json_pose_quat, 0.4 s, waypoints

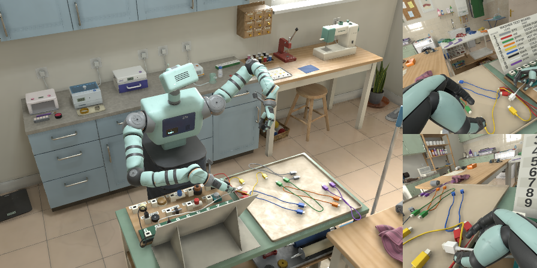R 553 95 55, -27 77 -58, 96 25 -11, 16, tips 13 19 105, 13 59 105, 6 37 62. L 426 333 247, 0 -50 -87, -100 0 0, 15, tips 12 -20 104, 13 -59 105, 6 -36 62. Base. Camera 1841 -606 1320, -77 33 -55, 41 91 -2
{"right": {"position": [0.553, 0.095, 0.055], "rotation": [0.389, -0.563, -0.688, -0.239], "gripper": 0.016, "thumb": [0.013, 0.019, 0.105], "index": [0.013, 0.059, 0.105], "middle": [0.006, 0.037, 0.062]}, "left": {"position": [0.426, 0.333, 0.247], "rotation": [0.183, 0.685, -0.681, 0.182], "gripper": 0.015, "thumb": [0.012, -0.020, 0.104], "index": [0.013, -0.059, 0.105], "middle": [0.006, -0.036, 0.062]}, "base": [0.000, 0.000, 0.000]}

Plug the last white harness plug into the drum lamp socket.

{"right": {"position": [0.554, 0.104, 0.045], "rotation": [0.378, -0.586, -0.681, -0.225], "gripper": 0.007, "thumb": [0.014, 0.028, 0.103], "index": [0.014, 0.053, 0.104], "middle": [0.006, 0.037, 0.061]}, "left": {"position": [0.426, 0.332, 0.247], "thumb": [0.013, -0.020, 0.104], "middle": [0.005, -0.037, 0.061]}}
